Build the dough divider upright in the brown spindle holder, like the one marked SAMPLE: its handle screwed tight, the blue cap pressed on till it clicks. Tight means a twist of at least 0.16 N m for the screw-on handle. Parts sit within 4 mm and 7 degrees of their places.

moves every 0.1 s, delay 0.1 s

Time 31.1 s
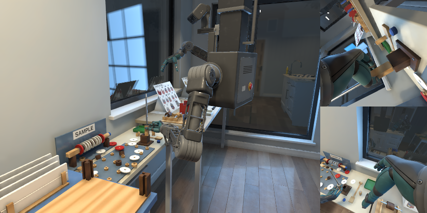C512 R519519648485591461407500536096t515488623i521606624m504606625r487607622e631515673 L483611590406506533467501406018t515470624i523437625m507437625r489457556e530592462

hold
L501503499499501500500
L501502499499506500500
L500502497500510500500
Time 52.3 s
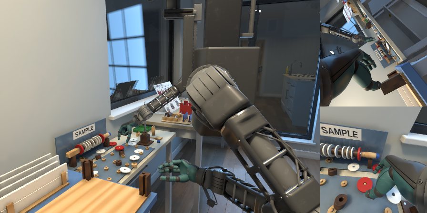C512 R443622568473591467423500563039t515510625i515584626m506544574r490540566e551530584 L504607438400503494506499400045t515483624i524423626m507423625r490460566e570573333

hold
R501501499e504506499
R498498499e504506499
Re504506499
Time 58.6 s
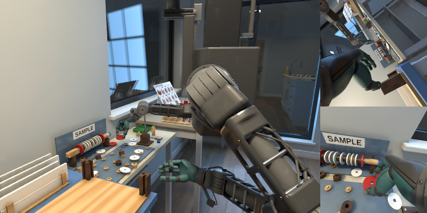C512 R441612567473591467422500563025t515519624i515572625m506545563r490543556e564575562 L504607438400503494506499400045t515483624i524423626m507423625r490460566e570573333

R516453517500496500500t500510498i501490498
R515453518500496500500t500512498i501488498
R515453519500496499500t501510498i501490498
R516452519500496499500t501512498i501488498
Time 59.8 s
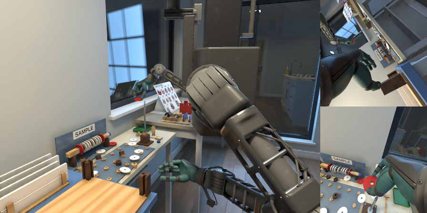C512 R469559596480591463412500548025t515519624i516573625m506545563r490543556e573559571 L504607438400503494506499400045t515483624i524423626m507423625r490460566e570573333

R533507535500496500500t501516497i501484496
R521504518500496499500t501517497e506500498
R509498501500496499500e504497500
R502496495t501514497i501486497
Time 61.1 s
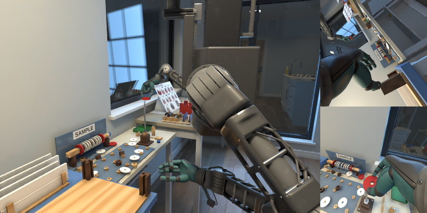C512 R478560600481588457409500542025t515519624i516573625m506545563r490543556e575562568 L504607438400503494506499400045t515483624i524423626m507423625r490460566e570573333

R498508495
R499511499
R500516500
R500525500
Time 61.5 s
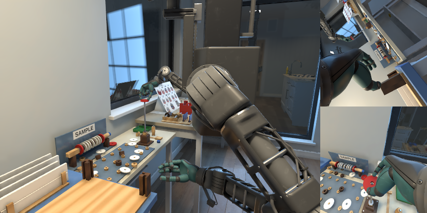C512 R477563597480586454409501541025t515519624i516573625m506545563r490543556e575564567 L504607438400503494506499400045t515483624i524423626m507423625r490460566e570573333

R500533500
R500539500e507511489
R500543500e507511488
R501545501e505513487
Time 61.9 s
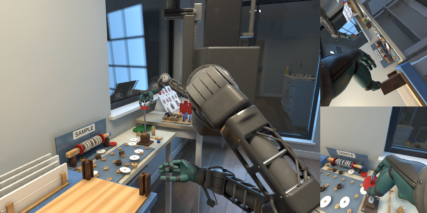C512 R476576597480586454409501541025t515519624i516573625m506545563r490543556e577568563 L504607438400503494506499400045t515483624i524423626m507423625r490460566e570573333

R500545501e503513487
R500544500e502512488
R500543500e501511489
R500541500e500510490
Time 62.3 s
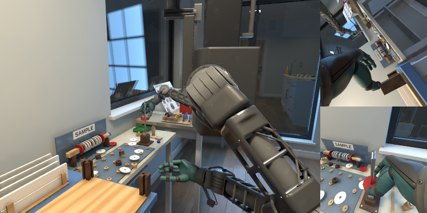C512 R476596597480586454409501541025t515519624i516573625m506545563r490543556e579574557 L504607438400503494506499400045t515483624i524423626m507423625r490460566e570573333

R500537500
R500527501
R500515501
R500506501
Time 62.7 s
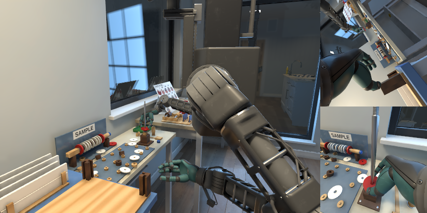C512 R477612596480586454409501541025t515519624i516573625m506545563r490543556e578577554 L504607438400503494506499400045t515483624i524423626m507423625r490460566e570573333

hold
hold
hold
hold
hold
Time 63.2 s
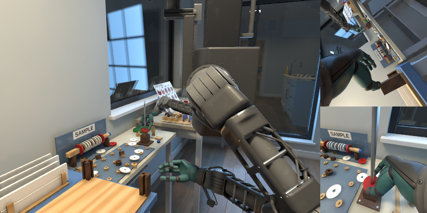C512 R476613597480586454409501542025t515519624i516573625m506545563r490543556e578578553 L504607438400503494506499400045t515483624i524423626m507423625r490460566e570573333

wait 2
Rt500505499i500495499m500500501r500500501
Rt500502500i500499500m500499505r500498504
Rt500498500i500504500m500500506r500497507
R501498502t499496500i499506500m500498508r500499506
R503491507i499506500m500499507r500499506
R505482513t500497500
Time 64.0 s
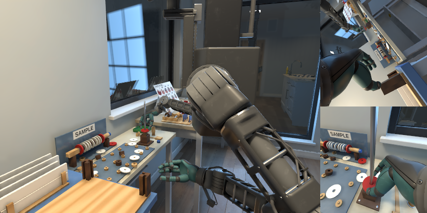C512 R477612597480586454409501542029t515517624i515577625m506543571r490541563e578578554 L504607438400503494506499400045t515483624i524423626m507423625r490460566e570573333

R506470519500502500500i500501500
R505461519500505499500
R497454505500508498500
R489450491500510497500
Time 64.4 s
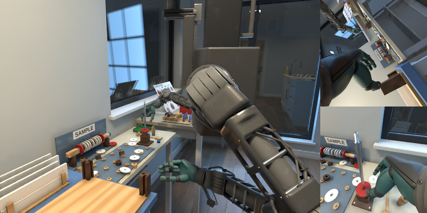C512 R479598604478587455411501546031t515515624i515579625m506543574r490540566e578574558 L504607438400503494506499400045t515483624i524423626m507423625r490460566e570573333

R486449483500510497500
R486449482500510497500
R484450481499511497500e494482517
R481453478499512497500
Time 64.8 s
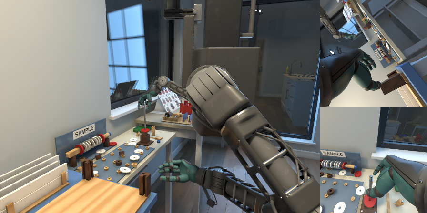C512 R473577598475588459420505559031t515515624i515579625m506543574r490540566e578569562 L504607438400503494506499400045t515483624i524423626m507423625r490460566e570573333

R475463471500514496500
R470477465500516495500
R468498462500517495500
R467516462500516496500
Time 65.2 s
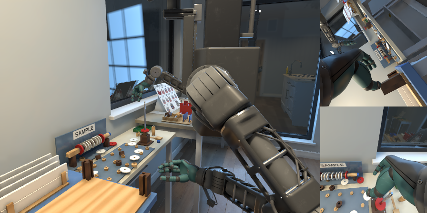C512 R461563585473589465435510575031t515515624i515579625m506543574r490540566e572559571 L504607438400503494506499400045t515483624i524423626m507423625r490460566e570573333

R470529465499513497500
R473535468499511498500
R476536473500510498500
R479534477500510498500e473492506
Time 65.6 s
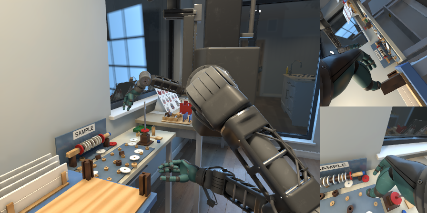C512 R448576571471591469451513586031t515515624i515579625m506543574r490540566e564550578 L504607438400503494506499400045t515483624i524423626m507423625r490460566e570573333

R480535478500510498500e469518494
R477538473500510497500e464538484
R474541469500510497500
R474541469500510497500
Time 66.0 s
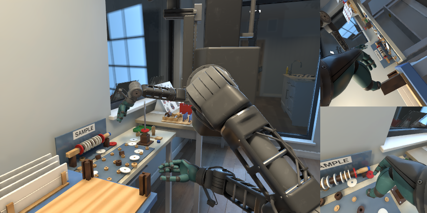C512 R438591561471592474465515592031t515515624i515579625m506543574r490540566e550555577 L504607438400503494506499400045t515483624i524423626m507423625r490460566e570573333

R475540470500510497500
R475540470500510497500
R474541470500510498500
R474540470500510498500
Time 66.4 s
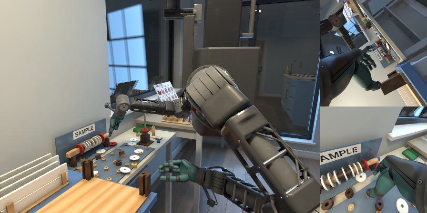C512 R426609548471593478480517597031t515515624i515579625m506543574r490540566e534572564 L504607438400503494506499400045t515483624i524423626m507423625r490460566e570573333

R478535474500509498500
R483527480501507498500
R490517488501505499500e485504485
R496507495
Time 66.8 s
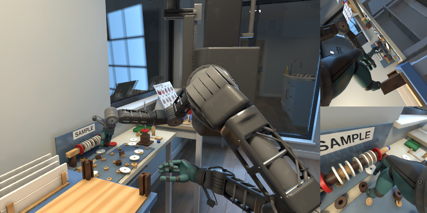C512 R417622538472594482492517598031t515515624i515579625m506543574r490540566e521580550 L504607438400503494506499400045t515483624i524423626m507423625r490460566e570573333

R499501500500500500500
hold
hold
hold
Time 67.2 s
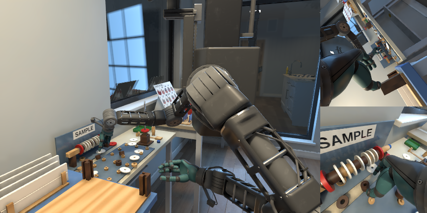C512 R416623538472594482493516598031t515515624i515579625m506543574r490540566e519580549 L504607438400503494506499400045t515483624i524423626m507423625r490460566e570573333

R494509499
R489518497499500500500
R489522495
R494521495499501501500
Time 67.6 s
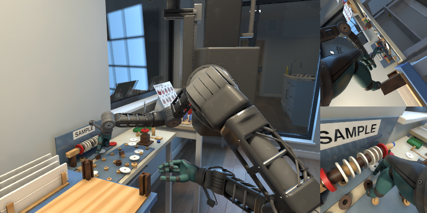C512 R414628537472594481493517598031t515515624i515579625m506543574r490540566e518580547 L504607438400503494506499400045t515483624i524423626m507423625r490460566e570573333

R499517497
R502512498
R502506499
hold
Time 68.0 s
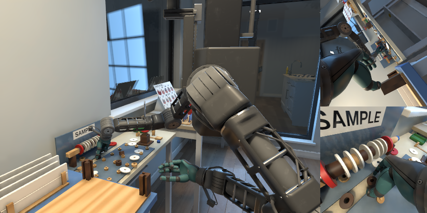C512 R413635535471594481494518598031t515515624i515579625m506543574r490540566e517582544 L504607438400503494506499400045t515483624i524423626m507423625r490460566e570573333

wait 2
Rt500505500i500495500
hold
Rt500505500i500495500
Rt500504500i500495500
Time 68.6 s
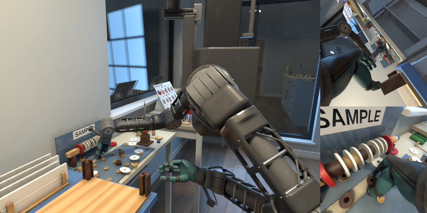C512 R413635535471594481494518598026t515518624i515575625m506543574r490540566e517582544 L504607438400503494506499400045t515483624i524423626m507423625r490460566e570573333

Rt500503500i500495500
Rt500503500i500495500
Rt500504500i500495500
Ri500494500
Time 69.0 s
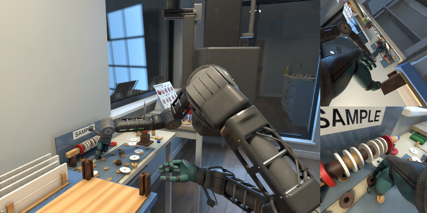C512 R413635535471594481494518598020t515522624i515570626m506543574r490540566e517582544 L504607438400503494506499400045t515483624i524423626m507423625r490460566e570573333

Rt500504500i500494500
R500499500t500502500i500496499
R499493501t500509498i501491497m500500498r500500498
R498483502t501515496i502486495m500500497r500500497
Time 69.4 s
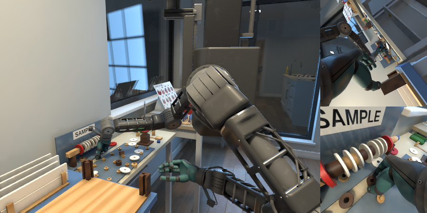C512 R413635535471594481494518598017t515523625i515567626m506543574r490540566e517582544 L504607438400503494506499400045t515483624i524423626m507423625r490460566e570573333

R500468504t501516496i502486496m500500497
R505457507500498500500t501517496i502485496m500500497r500500497e502489517
R514456517500494502500m500500497r500500497
R523460526500489503500m500500497
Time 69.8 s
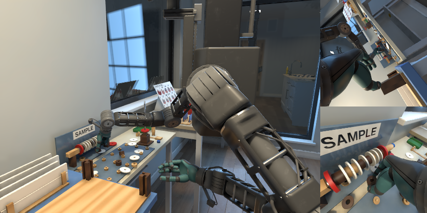C512 R414622537471594481493518598015t515525624i515566625m506543571r490540562e517579548 L504607438400503494506499400045t515483624i524423626m507423625r490460566e570573333

R529464531499487504500t501516496m500500497r500500497
R529465532499487504500
R528465532499488504500m500500497r500501497
R528465532499488504500e543463537
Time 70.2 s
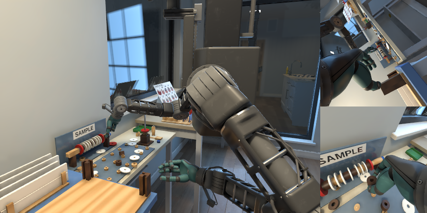C512 R425606549469592475475517595015t515525624i515566625m507544567r490540559e533572563 L504607438400503494506499400045t515483624i524423626m507423625r490460566e570573333

R529466533499487504500m500500497e545455535
R528466532499487504500m500501498r500501499
R525468528499489504500e541458520
R521470523500490504500e534487504
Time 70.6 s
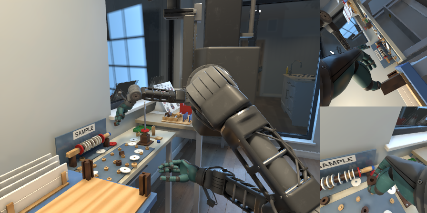C512 R438591563469590469457516589015t515525624i515566625m507544564r490541557e553554577 L504607438400503494506499400045t515483624i524423626m507423625r490460566e570573333

R521471524500490503500m500501499r499501499e531517490
R525469529499489503500e529524485
R529467533499488504500
R530467535500487505500
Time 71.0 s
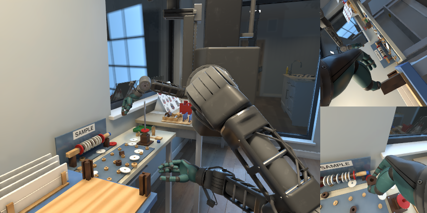C512 R448578573469588463442514581015t515525624i515566625m507545563r489543556e566555575 L504607438400503494506499400045t515483624i524423626m507423625r490460566e570573333

R530469536500486505500
R531472536499485505500
R532478538499486505500
R534485540500488504500
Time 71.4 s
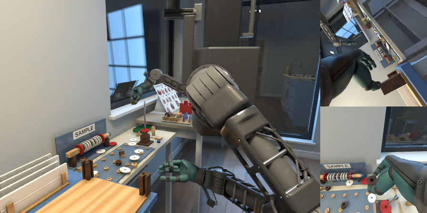C512 R462565588471585456426509567015t515525624i515566625m507545562r489543555e574560570 L504607438400503494506499400045t515483624i524423626m507423625r490460566e570573333

R534493538500488504500
R533501535500486504500
R525504524500486504500
R511499505500489504500
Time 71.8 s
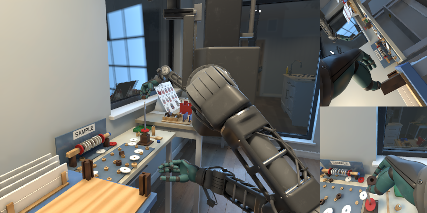C512 R477561604474583451414503552015t515525624i515566625m507545562r489543555e575563568 L504607438400503494506499400045t515483624i524423626m507423625r490460566e570573333

R501496493500493502500
R499497493
hold
hold
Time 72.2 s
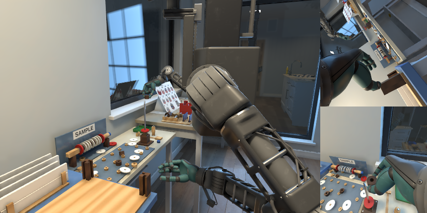C512 R480560603476582448409500542015t515525624i515566625m507545562r489543555e574563568 L504607438400503494506499400045t515483624i524423626m507423625r490460566e570573333

hold
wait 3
R499500500
hold
hold
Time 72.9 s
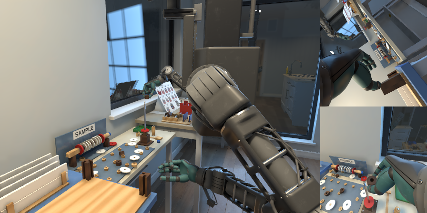C512 R480560603476582448409500542015t515525624i515566625m507545562r489543555e574563568 L504607438400503494506499400045t515483624i524423626m507423625r490460566e570573333

hold
R497501491
R493502483499500501500e504503497
R492503483
